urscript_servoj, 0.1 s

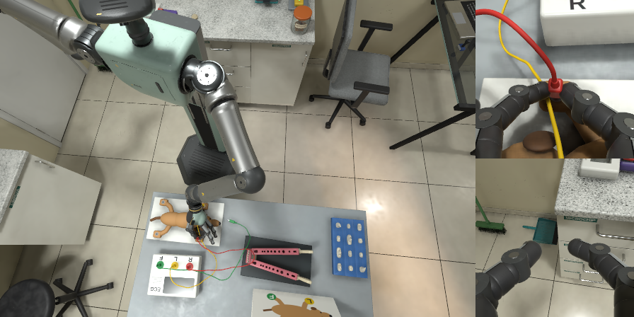R joints 3 110 -104 134 -56 -43 2, -227 -554 254, -75 -39 -53, -47 88 1, 23, tips 0 -21 145, 23 103 129, 0 19 147, -23 102 129. L joints 75 46 -128 105 -12 -65 -138, 562 302 71, 70 26 -67, 26 -96 -11, 6, tips 0 13 144, 23 -77 146, 0 -11 146, -23 -77 146. Torso joints 883. Base. Camera 504 536 1263, -29 -16 -94, -37 93 -4
servoj([0.0565, 1.9265, -1.8209, 2.3400, -0.9772, -0.7423, 0.0423]) # right
rq_move(209) # right
set_thumb([0.000, -0.021, 0.145]) # right
set_index([0.023, 0.103, 0.129]) # right
set_middle([0.000, 0.019, 0.147]) # right
set_ring([-0.023, 0.102, 0.129]) # right
servoj([1.3019, 0.8067, -2.2423, 1.8251, -0.2103, -1.1419, -2.4095]) # left
rq_move(242) # left
set_thumb([0.000, 0.013, 0.144]) # left
set_index([0.023, -0.077, 0.146]) # left
set_middle([0.000, -0.011, 0.146]) # left
set_ring([-0.023, -0.077, 0.146]) # left
set_torso([0.883])
set_base([0.000, 0.000, 0.0000])

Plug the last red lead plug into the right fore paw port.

servoj([0.0575, 1.9277, -1.8149, 2.3439, -0.9889, -0.7400, 0.0498]) # right
servoj([1.2853, 0.7777, -2.2637, 1.7796, -0.1805, -1.1224, -2.4083]) # left
rq_move(255) # left
set_thumb([0.000, -0.008, 0.132]) # left
set_middle([0.000, 0.022, 0.126]) # left
set_base([0.000, 0.000, -0.0004])
